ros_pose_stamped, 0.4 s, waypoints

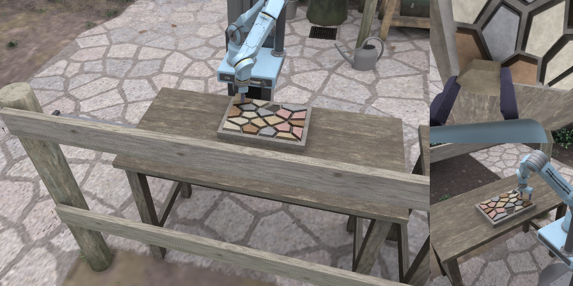R 480 116 100, 0 -2 -100, 90 44 -1, 58. Base. Camera 1856 490 1184, -68 -26 -69, -31 95 -6
pose: {position: {x: 0.4799, y: 0.1161, z: 0.0997}, orientation: {x: 0.530, y: 0.848, z: -0.007, w: 0.004}}
gripper: {position: 0.0581}
base: {forward: 0.0000, left: 0.0000, turn_left: 0.000}

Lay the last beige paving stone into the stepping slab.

pose: {position: {x: 0.4722, y: 0.2168, z: 0.0942}, orientation: {x: 0.727, y: 0.686, z: -0.004, w: 0.001}}
gripper: {position: 0.0488}
base: {forward: 0.0000, left: 0.0002, turn_left: 0.000}
